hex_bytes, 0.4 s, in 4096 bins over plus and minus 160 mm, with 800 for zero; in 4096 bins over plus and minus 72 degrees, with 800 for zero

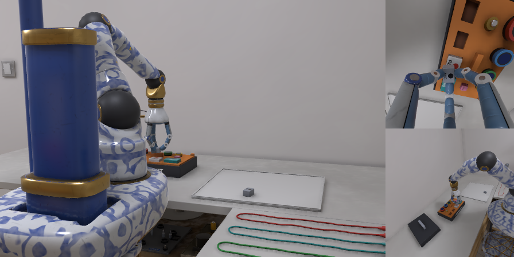R -134 298 1500, 1 100 -2, 59 1 81, 21, tips 0 -20 146, 17 9 146, -15 8 145. Base. Camera 401, 0 15 99, 100 1 0

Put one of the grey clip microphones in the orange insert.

C7171A8997F27FF943F4F800800800800800800809812800800800800
